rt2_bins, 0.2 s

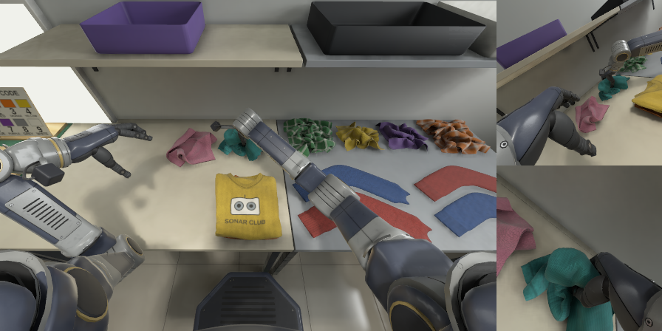R 651 19 788, 7 0 -100, 100 0 7, 10, tips 16 39 122, 19 64 125, 5 64 125, -13 60 122, -28 60 109. L 419 295 967, 28 -30 -91, -86 35 -38, 93, tips 15 7 124, 21 -101 126, 4 -101 125, -12 -101 122, -28 -101 104. Base. Head 0 52. Camera 108 1 1324, 61 0 -79, 0 -100 0

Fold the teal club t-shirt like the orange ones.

0 128 128 137 128 123 128 255 128 128 128 128 128 128 128 128 128 128 128 128 128 128 128 128 128 128 128 128 128 8 128 128 128 128 128 128 128 128 128 128 128 128 128 128 128 128 128 128 128 128
